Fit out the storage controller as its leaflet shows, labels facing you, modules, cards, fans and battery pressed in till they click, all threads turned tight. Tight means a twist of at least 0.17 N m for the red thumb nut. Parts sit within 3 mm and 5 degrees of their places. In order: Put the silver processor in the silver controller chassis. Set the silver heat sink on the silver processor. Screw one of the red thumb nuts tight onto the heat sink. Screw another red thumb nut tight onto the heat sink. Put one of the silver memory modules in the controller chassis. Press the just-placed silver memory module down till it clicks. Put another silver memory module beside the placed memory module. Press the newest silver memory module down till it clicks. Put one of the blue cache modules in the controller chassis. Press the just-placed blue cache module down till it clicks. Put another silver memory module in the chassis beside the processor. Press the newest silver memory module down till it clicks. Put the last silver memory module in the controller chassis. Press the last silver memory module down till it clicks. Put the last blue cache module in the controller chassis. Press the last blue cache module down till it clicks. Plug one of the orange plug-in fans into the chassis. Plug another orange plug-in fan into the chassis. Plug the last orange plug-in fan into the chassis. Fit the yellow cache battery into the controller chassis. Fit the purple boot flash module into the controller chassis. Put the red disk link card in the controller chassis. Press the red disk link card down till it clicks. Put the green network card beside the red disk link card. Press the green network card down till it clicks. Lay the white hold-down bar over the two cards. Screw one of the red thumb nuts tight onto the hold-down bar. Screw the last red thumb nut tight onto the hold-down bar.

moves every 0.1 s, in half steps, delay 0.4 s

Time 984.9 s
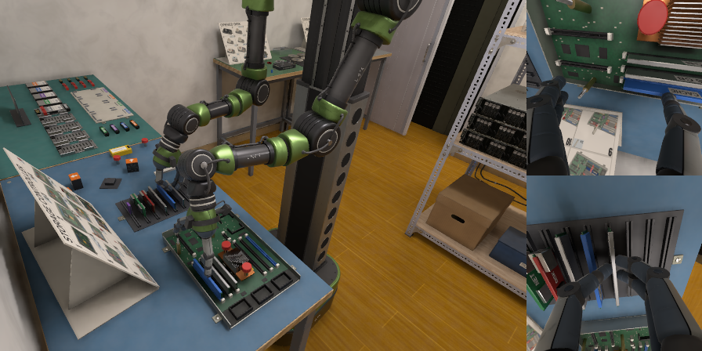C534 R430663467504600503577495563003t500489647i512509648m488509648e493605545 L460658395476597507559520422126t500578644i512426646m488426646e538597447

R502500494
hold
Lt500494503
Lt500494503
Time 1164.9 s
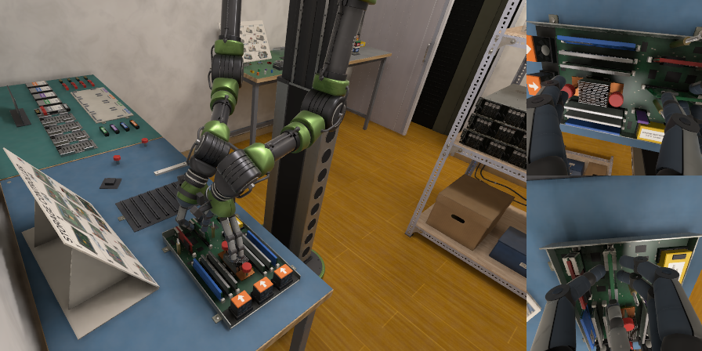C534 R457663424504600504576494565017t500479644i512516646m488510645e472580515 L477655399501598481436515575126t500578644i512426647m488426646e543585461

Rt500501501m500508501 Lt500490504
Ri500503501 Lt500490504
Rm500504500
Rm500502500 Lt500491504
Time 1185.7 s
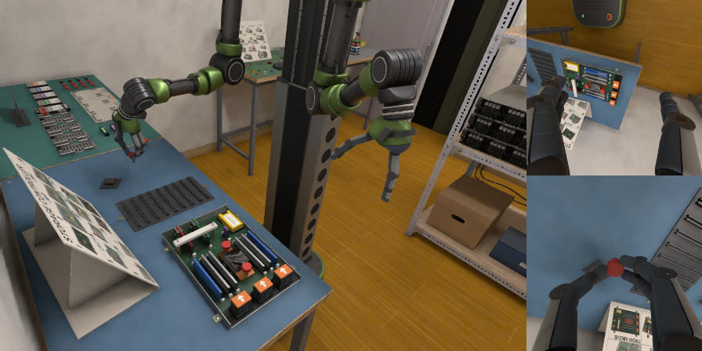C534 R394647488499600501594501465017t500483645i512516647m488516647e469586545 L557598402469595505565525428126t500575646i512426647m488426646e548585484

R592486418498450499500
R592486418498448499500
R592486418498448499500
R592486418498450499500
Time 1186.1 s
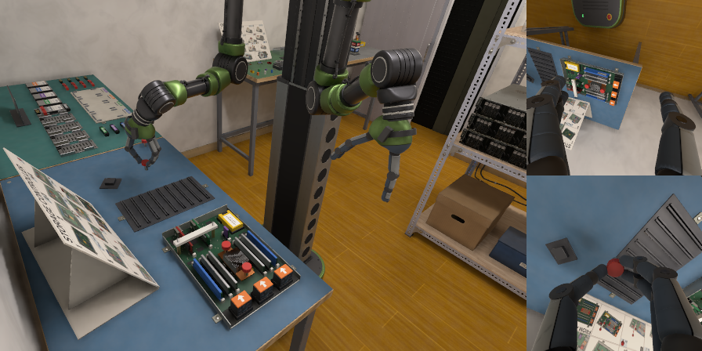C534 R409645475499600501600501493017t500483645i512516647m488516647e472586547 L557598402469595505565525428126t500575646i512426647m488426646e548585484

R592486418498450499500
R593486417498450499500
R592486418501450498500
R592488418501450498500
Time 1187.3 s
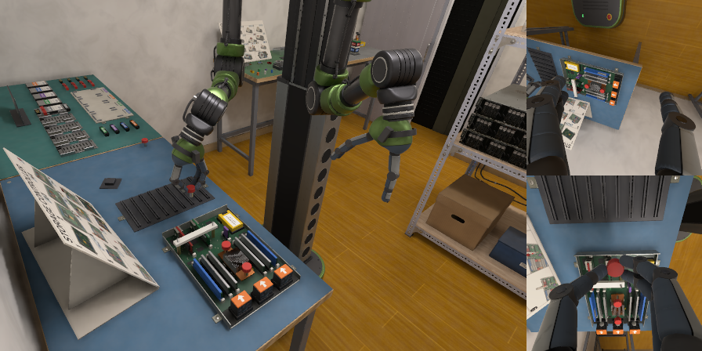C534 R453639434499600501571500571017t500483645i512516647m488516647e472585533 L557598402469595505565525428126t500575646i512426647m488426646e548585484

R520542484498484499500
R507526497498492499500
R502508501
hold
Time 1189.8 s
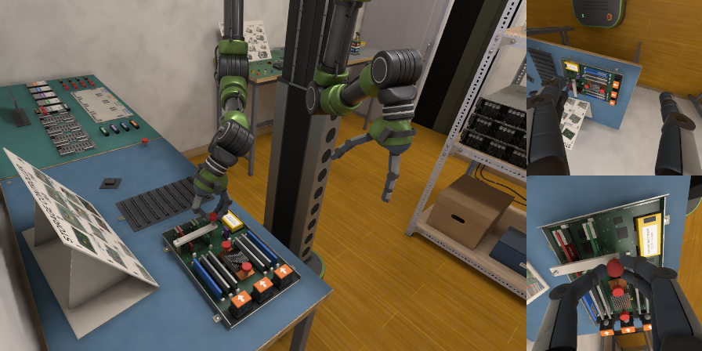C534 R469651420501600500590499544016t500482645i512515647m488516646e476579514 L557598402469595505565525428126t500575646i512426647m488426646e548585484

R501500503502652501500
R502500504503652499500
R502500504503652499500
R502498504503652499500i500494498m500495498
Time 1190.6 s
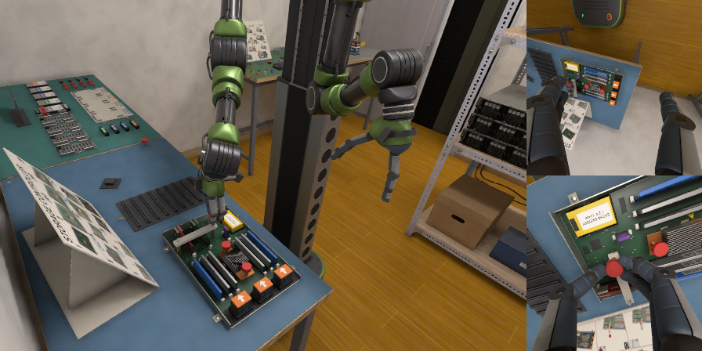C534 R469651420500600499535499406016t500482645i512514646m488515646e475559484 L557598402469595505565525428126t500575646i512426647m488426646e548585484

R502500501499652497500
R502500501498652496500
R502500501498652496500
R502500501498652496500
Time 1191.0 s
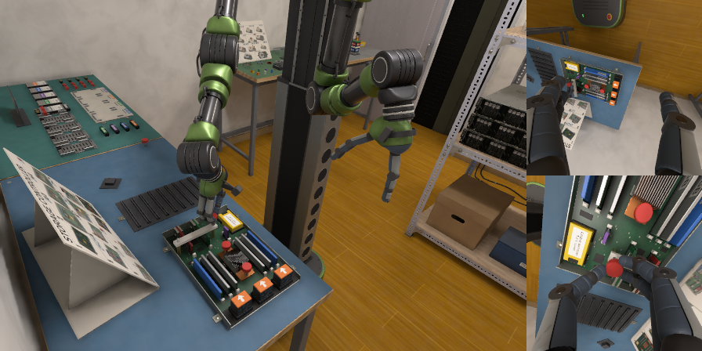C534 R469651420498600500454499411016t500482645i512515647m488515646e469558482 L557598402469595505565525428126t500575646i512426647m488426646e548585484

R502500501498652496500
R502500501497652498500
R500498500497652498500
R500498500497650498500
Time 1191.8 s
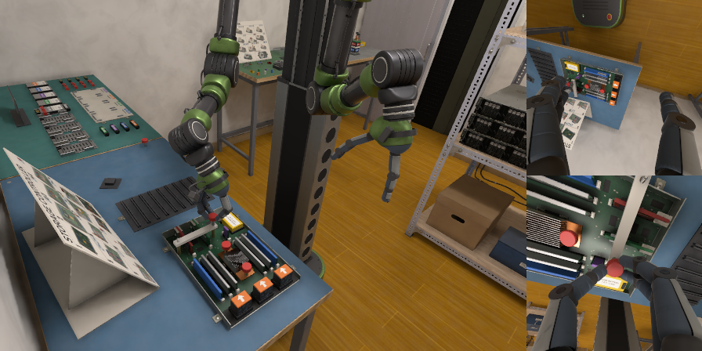C534 R470651420499600502417498555016t500482645i512515647m488515646e467578511 L557598402469595505565525428126t500575646i512426647m488426646e548585484

hold
hold
Rt500506498i500494498m500495498
hold
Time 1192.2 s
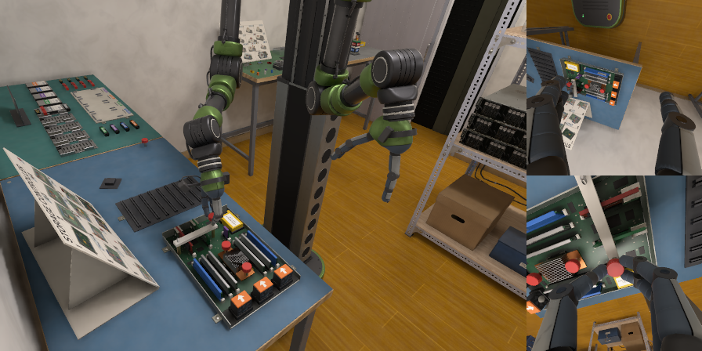C534 R470651420500600501459499591016t500483645i512516647m488516646e470581520 L557598402469595505565525428126t500575646i512426647m488426646e548585484

Rt500503499i500496499m500497499
R501500503t500501500i500499500m500499500
Rt500499500i500501500m500501500
Rt500498500i500502500m500502500
Rt500496500i500504500m500504500
hold
Rt500498500
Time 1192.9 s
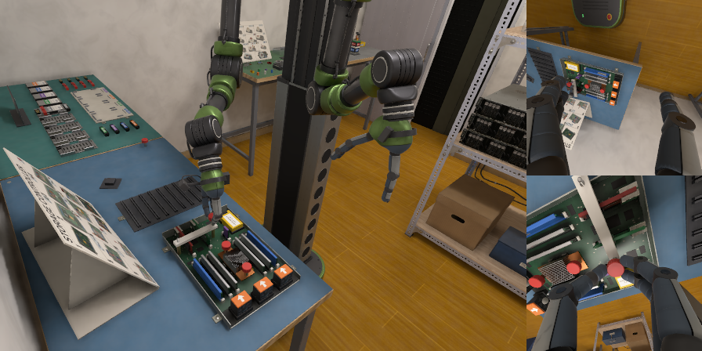C534 R470651420500600500461500592019t500482645i512517647m488517647e470582521 L557598402469595505565525428126t500575646i512426647m488426646e548585484

Ri500502500
R501498503500484500500t500499500
R501498503500444500500
R501496503500402500500
R501494503500372500500
R502492501499358497500
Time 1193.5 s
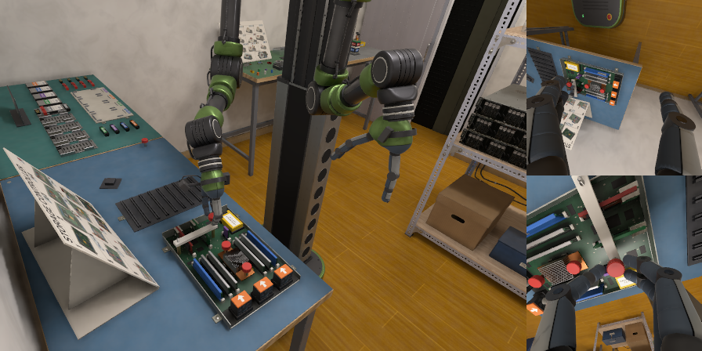C534 R470651419500600500461500592026t500478645i512521647m488521647e471582521 L557598402469595505565525428126t500575646i512426647m488426646e548585484

R502492501499352497500
R502492501499350497500
R502494504499348497500i500500499
R502494504501348498500
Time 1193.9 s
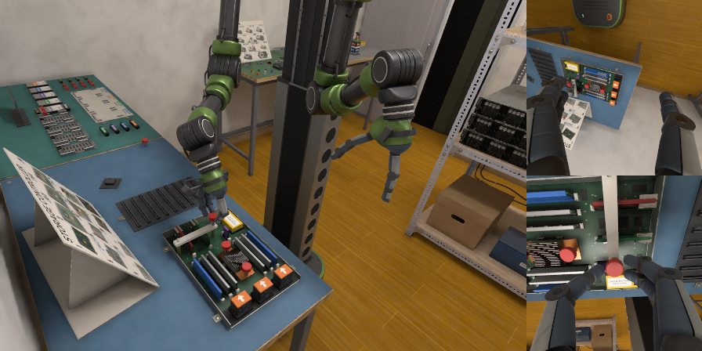C534 R470651420499600501427498568027t500477645i512521647m488521647e469580516 L557598402469595505565525428126t500575646i512426647m488426646e548585484

R501496506502350497500
R501496506504350498500
R501496506503350499500
R501496506503350499500
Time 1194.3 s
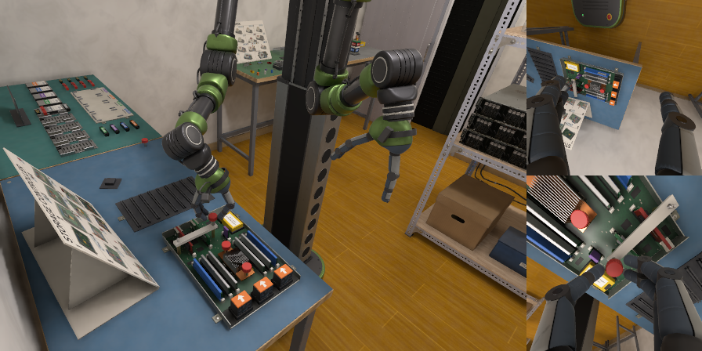C534 R470650420498600500400498492027t500477645i512521647m488521647e466573502 L557598402469595505565525428126t500575646i512426647m488426646e548585484

R501496506503350499500
R500494507503350499500
R501496506503350499500
R500496504502350501500
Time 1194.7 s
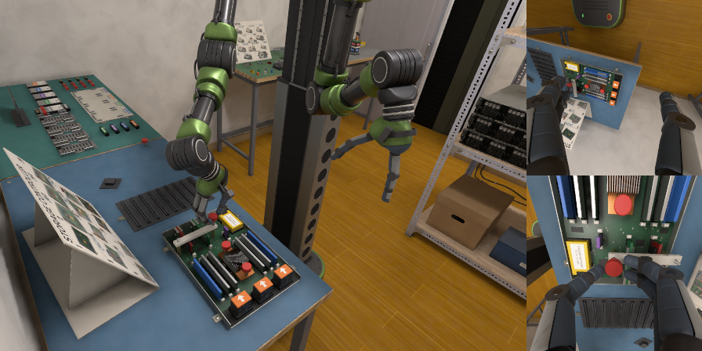C534 R469650420499600499439499421027t500477645i512521646m488521647e467562486 L557598402469595505565525428126t500575646i512426647m488426646e548585484

R498496503502350501500
R497498505501350503500
R498498503501348503500
R500498504501348503500
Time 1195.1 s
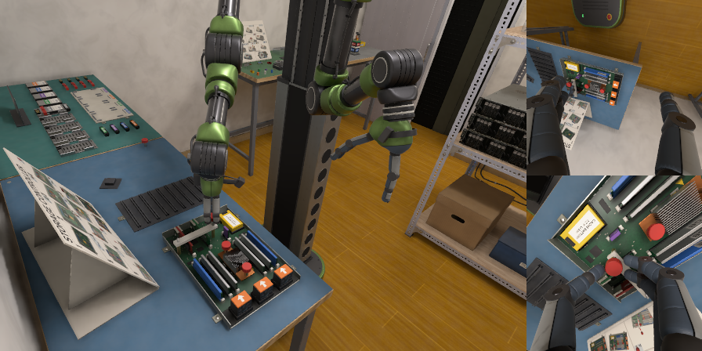C534 R469650420500600499518499402027t500477645i512521646m488521647e473557482 L557598402469595505565525428126t500575646i512426647m488426646e548585485

R498500503501348503500
R500500504499350502500
R498502503499350502500
R498502503499350502500t500505500i500496500m500495500
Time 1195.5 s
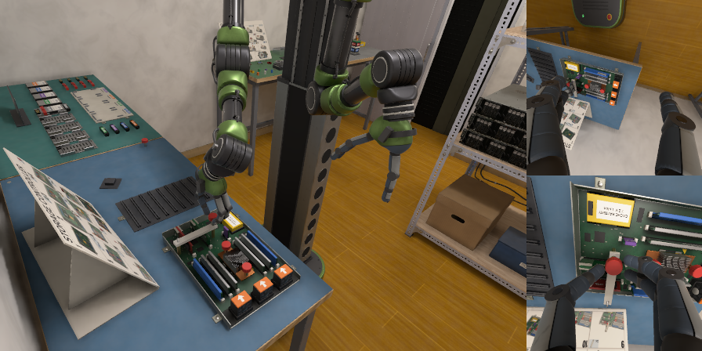C534 R469650420501600500585499447027t500477645i512521646m488521647e477567493 L557598402469595505565525428126t500575646i512426647m488426646e548585485

R499504502497352501500
R499502502497366501500i500496500m500495500
R500500500494406501500t500499500i500496500m500495500
Rt500499500i500496500m500495500
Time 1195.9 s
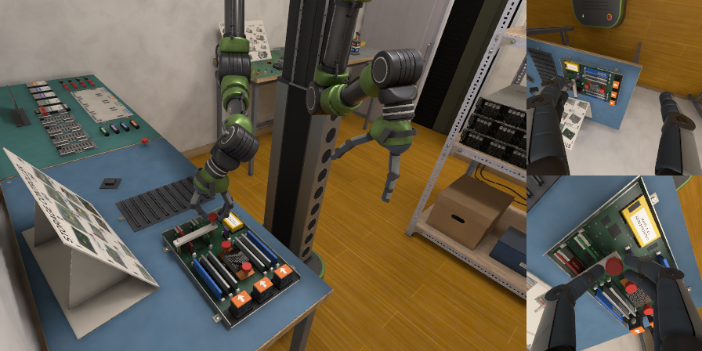C534 R469650420501600501596499528027t500477645i512521646m488521647e477577508 L557598402469595505565525428126t500575646i512426647m488426646e548585484

R499498502497480501500i500496500m500500499
Rt500506498i500497499m500497498
R497500501500498500500t500512496i500493497m500492497
Rt500517493i500489495m500488495
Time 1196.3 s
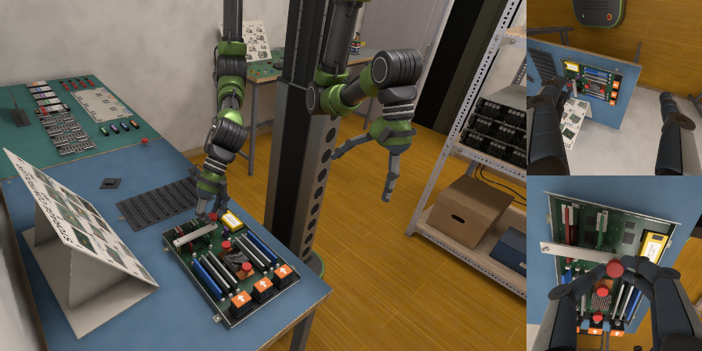C534 R469651420500600501551499586020t500481646i512518646m488516647e474581519 L557598402469595505565525428126t500575646i512426647m488426646e548585484

Rt500515494i500488495m500487495
Ri500487495
R500498504500528500500t500513495
R500500504500570500500
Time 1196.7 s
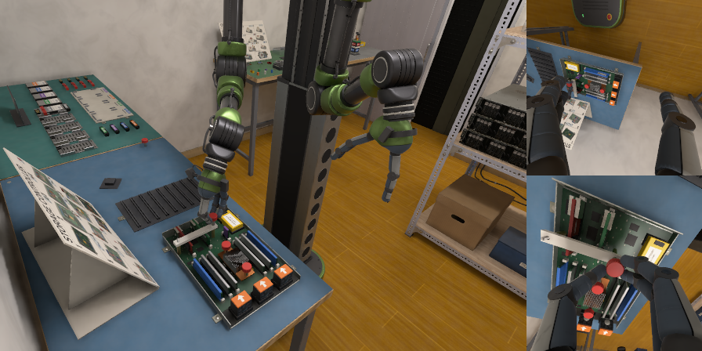C534 R469651419500600500543500590017t500482645i512517647m488515646e474582521 L558598402469595505565525428126t500575646i512426647m488426646e548585484

R498500506500610500500
R498500506500634500500
R498500506499646502500
R500500504501650503500
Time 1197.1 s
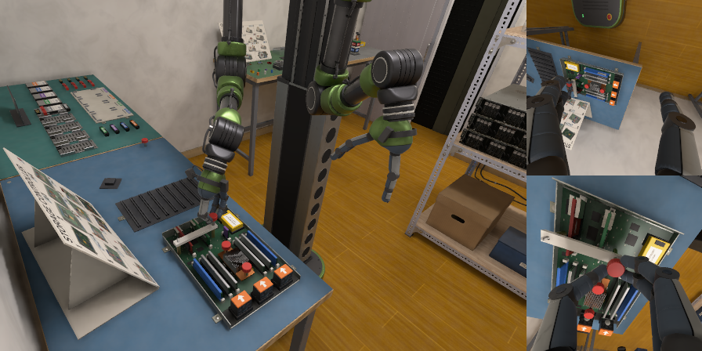C534 R469651419500600500546500589016t500483644i512517646m488515646e474581520 L557598402469595505565525428126t500575646i512426647m488426646e548585484

R500500504501652503500
R501500506501652503500
R501498506502652501500
R501498506502650501500
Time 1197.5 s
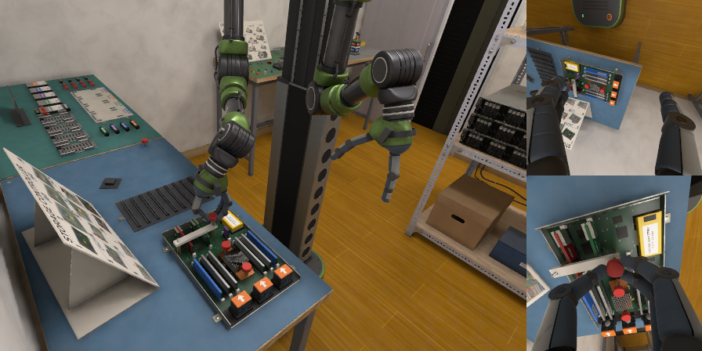C534 R469651420501600500591499542016t500483644i512516646m488514646e477578511 L557598402469595505565525428126t500575646i512426647m488426646e548585484

R501498506503650499500
R501498506503650499500
R504498505503650499500i500490497m500489496
R504498505501652498500
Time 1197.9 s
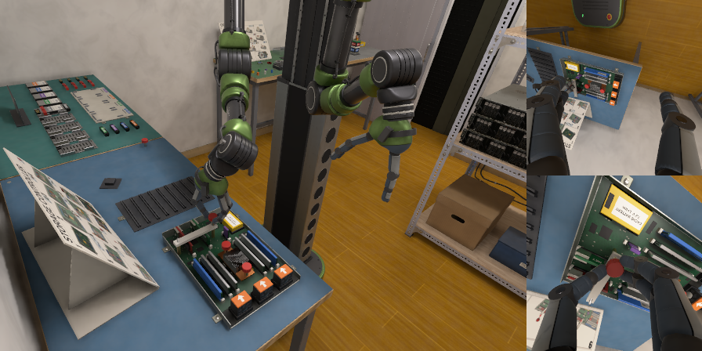C534 R469651420501600499592499461016t500483645i512516646m488514646e478569495 L557598402469595505565525428126t500575646i512426647m488426646e548585484

R504498505501652498500
R503498502499652497500
R503498502499652497500
R504498500499652497500
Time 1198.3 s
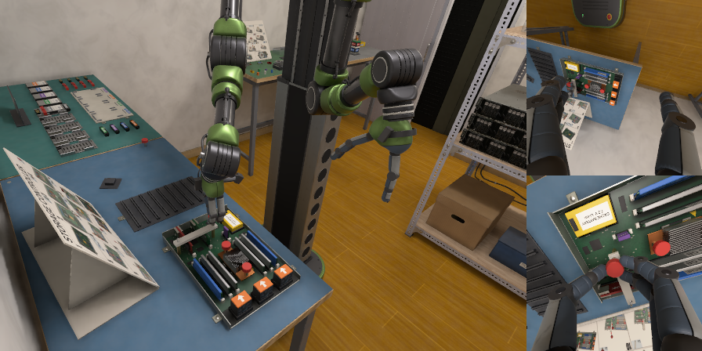C534 R469651420499600499533499406016t500482645i512516646m488514646e474557481 L557598402469595505565525428126t500575646i512426647m488426646e548585484

R504498500498652496500
R503500499498652496500
R503498499498652496500
R503498499498652496500
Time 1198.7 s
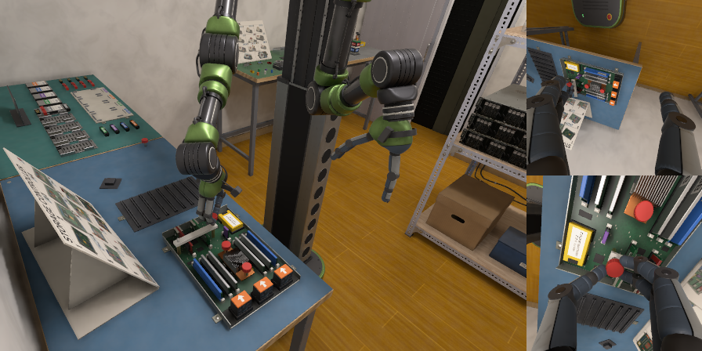C534 R469651420498600500452499412016t500482645i512516646m488514646e468559483 L557598402469595505565525428126t500575646i512426647m488426646e548585484

R501498498497652498500
R501498498497652498500
R501498498496652500500
R498498499496650500500
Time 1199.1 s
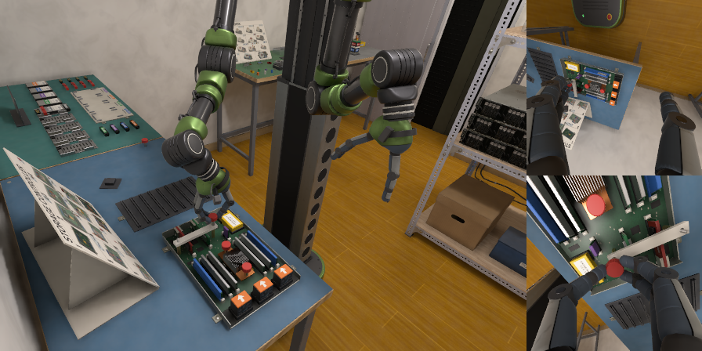C534 R470651420498600501403498476016t500483645i512516646m488514646e465570497 L557598402469595505565525428126t500575646i512426647m488426646e548585484

R498498499494626498500
R498498499494582498500
R500498500493542500500
R500498500
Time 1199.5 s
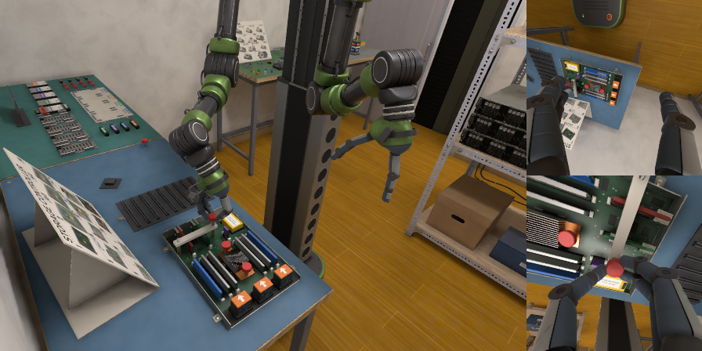C534 R470651420499600503417498556016t500483644i512516646m488514646e468578513 L558598402469595505565525428126t500575646i512426647m488426646e548585484

hold
hold
hold
R500496500500500500500t500511496i500491497m500490496
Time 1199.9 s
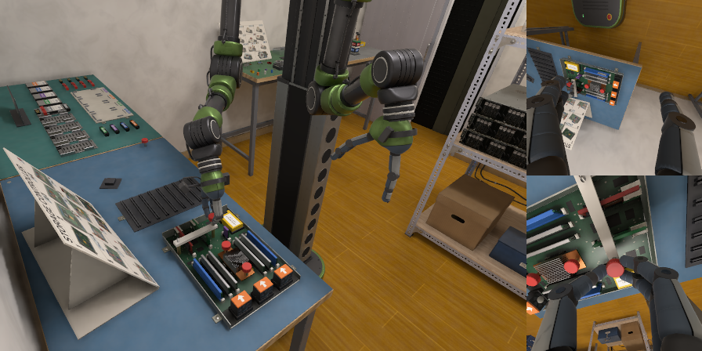C534 R470651420500600501459499591016t500483644i512516646m488514646e470581520 L557598402469595505565525428126t500575646i512426647m488426646e548585484

R499494502500492500500t500504499i500497499m500496499
R499494502500456500500t500499500i500501500m500501500
R499492502500414500500t500498500i500502500m500502500
R499492502500378500500t500497500i500503500m500503500
R502490501499358497500m500503500
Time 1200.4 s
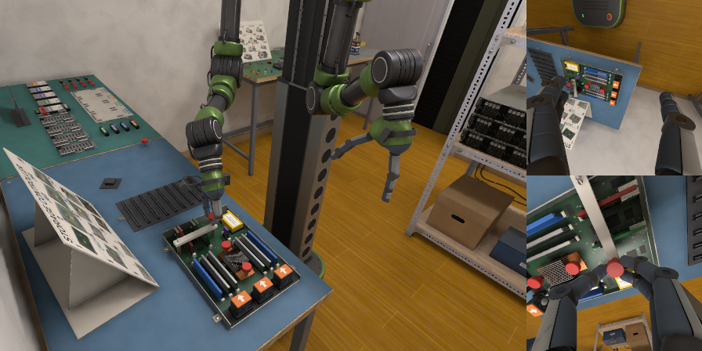C534 R470651420500600500461500592016t500483644i512516646m488514646e471582521 L557598402469595505565525428126t500575646i512426647m488426646e548585484

R503492502499352497500
R503492502500350496500
R502494504500350496500i500501500m500503500
R502494504500350496500i500502500
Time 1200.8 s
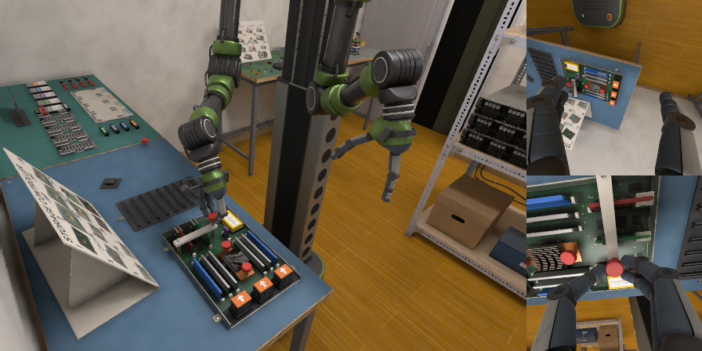C534 R469651420499600501431498573021t500480645i512518646m488516646e469580517 L557598402469595505565525428126t500575646i512426647m488426646e548585484

R502496504502350497500t500499500
R501496506501350498500i500501500
R501496506501350498500m500501500
R503496507503350499500
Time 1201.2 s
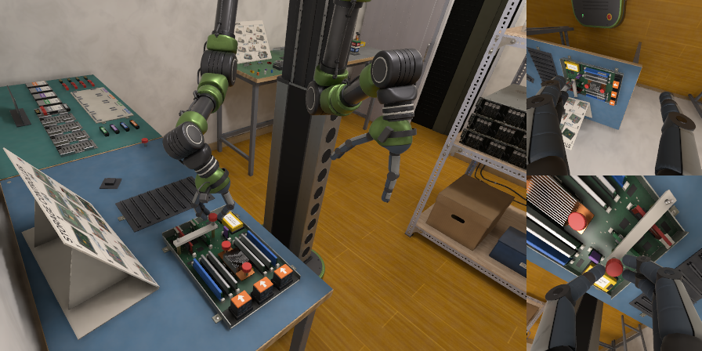C534 R469650420498600500400498498024t500479645i512520647m488519646e466573502 L557598402469595505565525428126t500575646i512426647m488426646e548585484

R501494506503350499500
R501494506503348499500
R501496506503348499500
R500496504502348501500
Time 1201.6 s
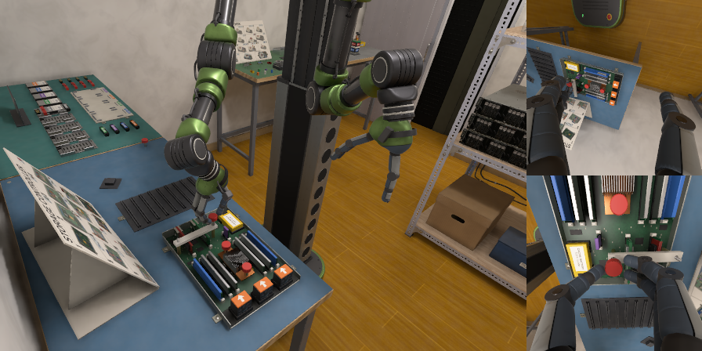C534 R469650420499600499434499425027t500478645i512521647m488521646e467563487 L557598402469595505565525428126t500575646i512426647m488426646e548585484

R497498505502350501500
R497498505501350503500
R498498503501350503500
R500498504501350503500
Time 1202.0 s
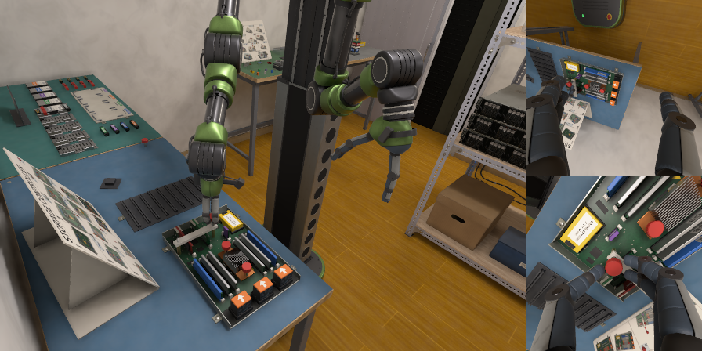C534 R469650420500600499512499401027t500478645i512521647m488521646e472557481 L557598402469595505565525428126t500575646i512426647m488426646e548585485

R500498504501350503500
R500500504499350502500
R498502503499350502500
R498502503499350502500t500502500i500497500m500497500
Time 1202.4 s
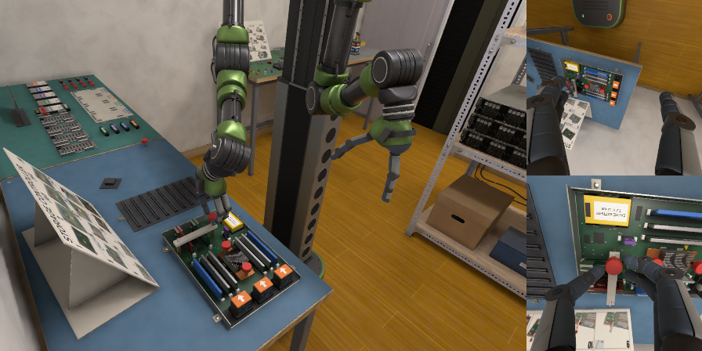C534 R469650420501600500582499442027t500478645i512521647m488521646e477566492 L557598402469595505565525428126t500575646i512426647m488426646e548585485

R498502503499352502500t500504500i500495500m500495500
R499502502497356501500
R498502499494392501500t500504500i500495500m500495500
R498500499494436501500t500499500i500495500m500495500
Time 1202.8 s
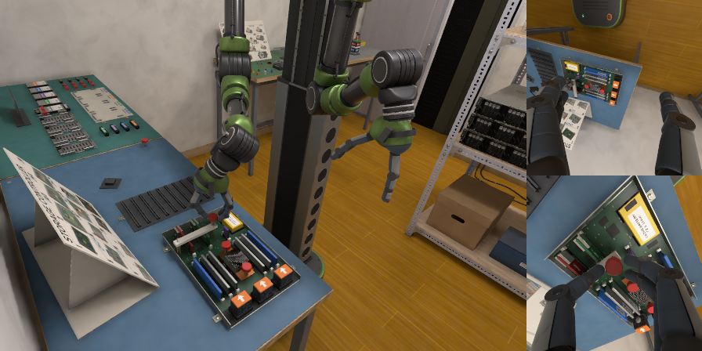C534 R470650420501600501598499522027t500478645i512521647m488521646e477576507 L557598402469595505565525428126t500575646i512426647m488426646e548585484

Ri500498500m500495500
Rt500504499i500495498m500497499
Rt500511496i500491496m500493496
Rt500517494i500487495m500489495
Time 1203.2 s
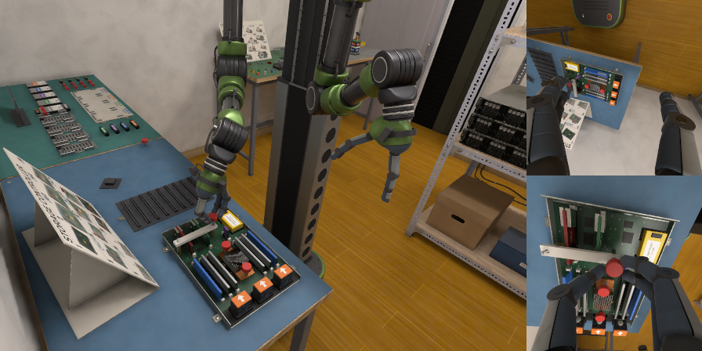C534 R469651420500600502554498584020t500480645i512517647m488517647e475581519 L557598402469595505565525428126t500575646i512426647m488426646e548585484

Rt500515494i500487495
R499498502500516500500m500489496
R500500504500558500500i500486495m500488496
R500500504500600500500
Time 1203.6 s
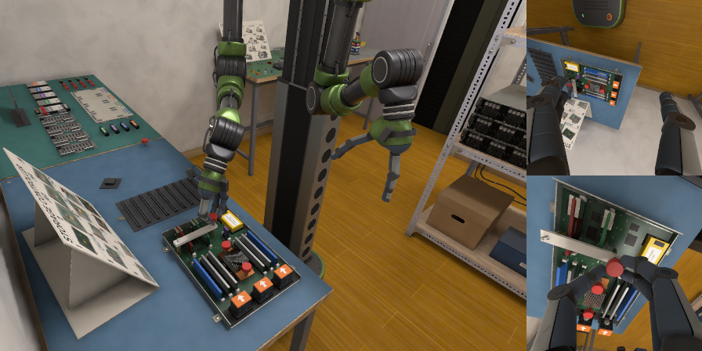C534 R470651420500600500543500590017t500482645i512516647m488515647e474582521 L558598402469595505565525428126t500575646i512426647m488426646e548585484

R498500503500630500500
R498500503499642502500
R500500504501648503500
R500498504501650503500
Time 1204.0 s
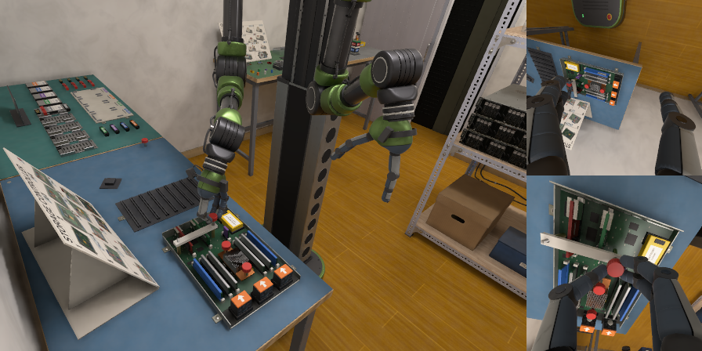C534 R469651419500600500551500586016t500483644i512516647m488515646e474581520 L557598402469595505565525428126t500575646i512426647m488426646e548585484

R500498504501652503500
R500500504502652501500
R501498506502650501500
R501498506502650501500
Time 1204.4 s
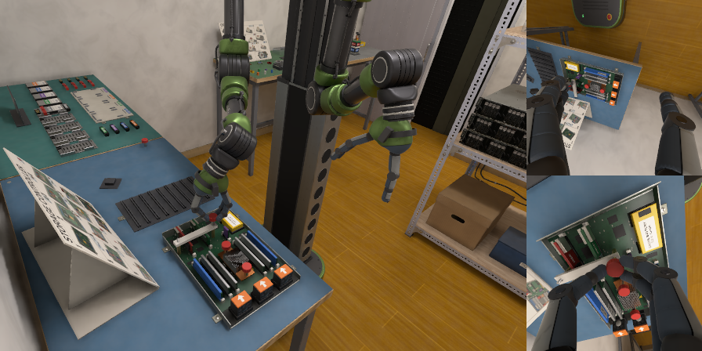C534 R469651420501600500596499529015t500483644i512516646m488514646e477577509 L557598402469595505565525428126t500575646i512426647m488426646e548585484

R501498506503650499500i500488495m500491496
R501498506503652499500
R503498507503652499500
R504498505501652498500
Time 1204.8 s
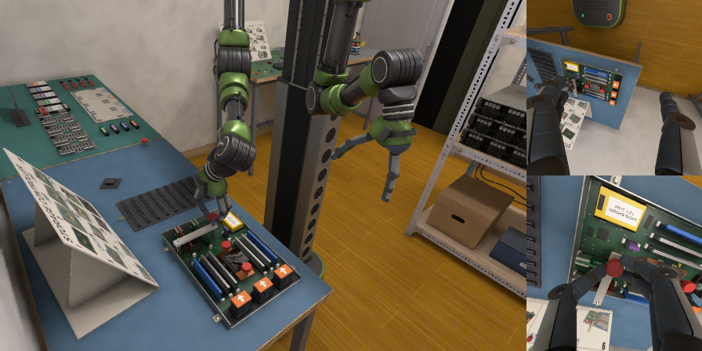C534 R469651420501600499585499448016t500482644i512515646m488514646e478567493 L557598402469595505565525428126t500575646i512426647m488426646e548585484

R504498505501652498500
R503498502499652497500
R503498502499652497500
R503498502498652496500
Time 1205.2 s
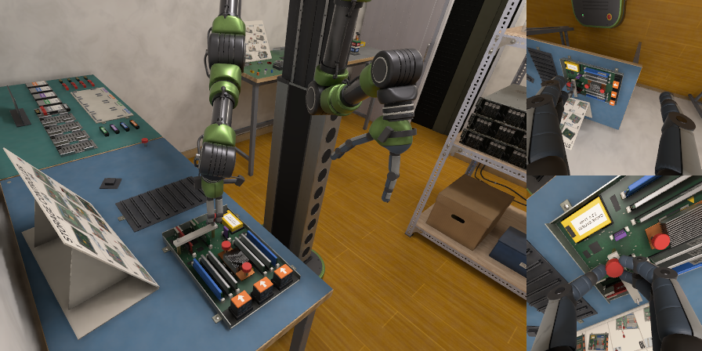C534 R469652420499600499519499402016t500482644i512515646m488514646e473556480 L557598402469595505565525428126t500575646i512426647m488426646e548585484

R504498500498652496500
R503498499498652496500
R503498499498652496500
R503498499497652498500
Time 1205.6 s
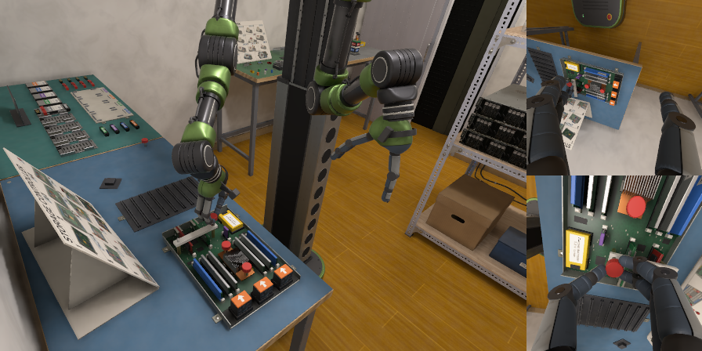C534 R469652420498600500440499420016t500482644i512515646m488514646e467560485 L557598402469595505565525428126t500575646i512426647m488426646e548585484

R501498498497652498500
R501498498497652498500
R500498500496650500500
R500498500494636498500
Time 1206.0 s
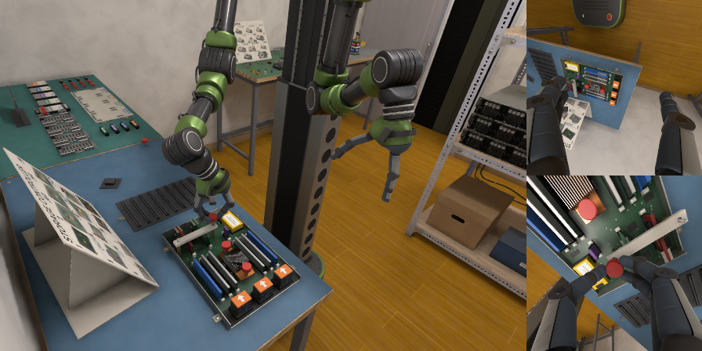C534 R470652420498600501400498491016t500482644i512515646m488514646e466572500 L557598402469595505565525428126t500575646i512426647m488426646e548585484

R501498498494596498500
hold
hold
hold
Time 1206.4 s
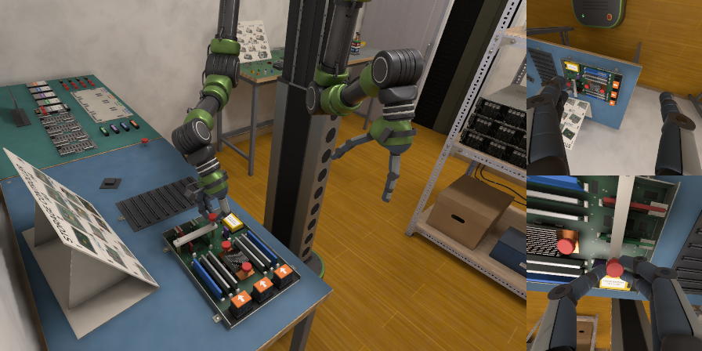C534 R470652420499600503427498568016t500482644i512515646m488514646e468579515 L558598402469595505565525428126t500575646i512426647m488426646e548585484

hold
hold
R500496500t500513495i500488496
R499496502t500506498i500494498m500495498
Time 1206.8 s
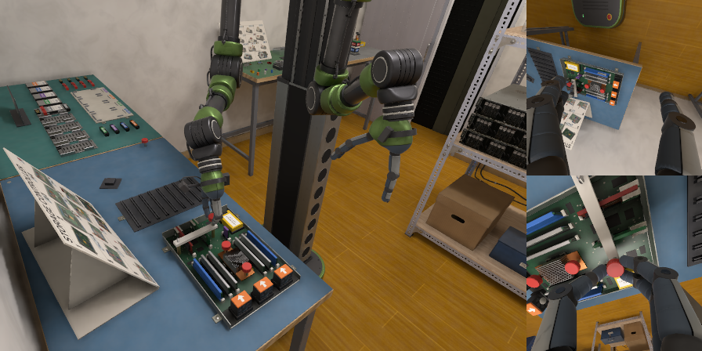C534 R470652420500600501460500592016t500483644i512516646m488515646e470581520 L557598402469595505565525428126t500575646i512426647m488426646e548585484

R499494502499494502500t500499500i500499500m500500501
R499494502500456500500t500498500i500501500m500501500
R501492503500414500500t500497500i500503500m500503500
R501492503500378500500
R501492503498360499500
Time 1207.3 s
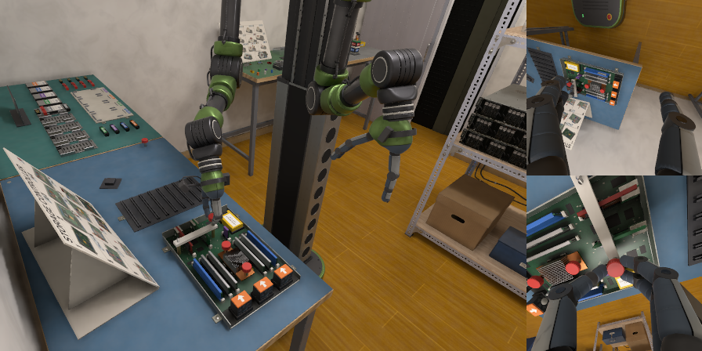C534 R470651420500600500461500592016t500483644i512516646m488515646e470582521 L557598402469595505565525428126t500575646i512426647m488426646e548585484

R503492502499352497500
R503492502499350497500
R502494504500348496500
R502494504502348497500i500502500m500502500
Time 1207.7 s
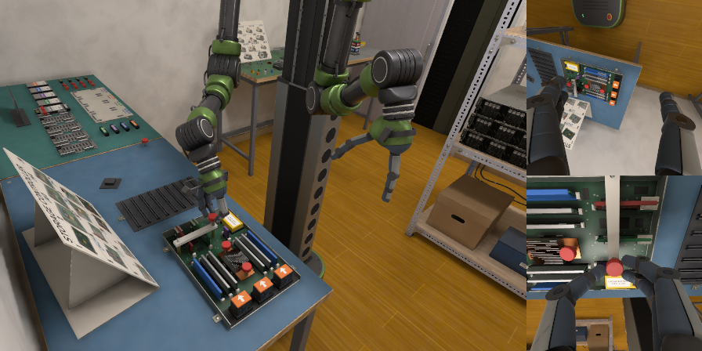C534 R469651420499600501424498565022t500479645i512519647m488518646e469580517 L557598402469595505565525428126t500575646i512426647m488426646e548585484

R502496504502350497500t500499501m500503500
R501496506501350498500
R501496506501350498500
R501496506503350499500
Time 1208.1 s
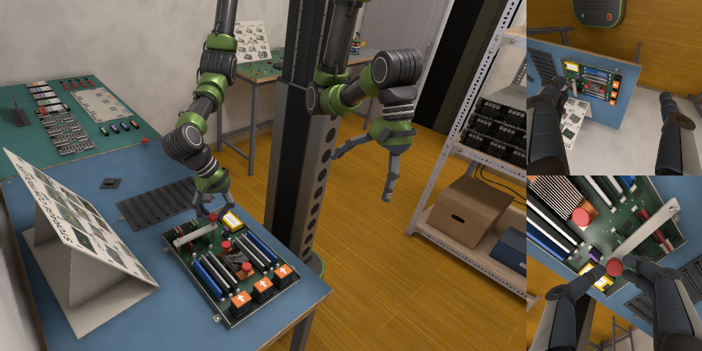C534 R469650420499600500401499488023t500479645i512519647m488518646e466573503 L557598402469595505565525428126t500575646i512426647m488426646e548585484

R501494506503350499500
R501494506503350499500
R501496506503350499500
R500496504502350501500t500499500
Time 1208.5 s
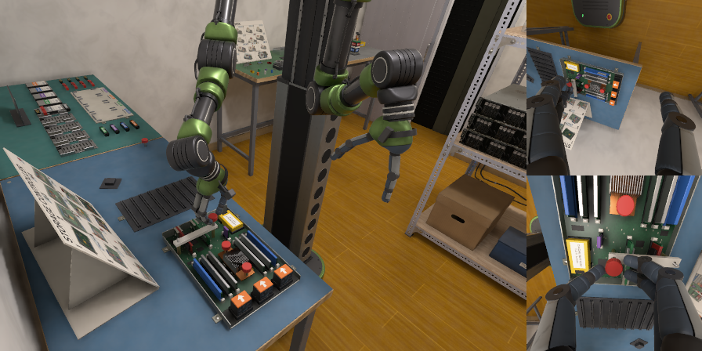C534 R469650420499600499443499418026t500478645i512521647m488521646e467563488 L557598402469595505565525428126t500575646i512426647m488426646e548585484

R497498505502350501500
R497498505501350503500
R498498503501348503500
R498498503501348503500
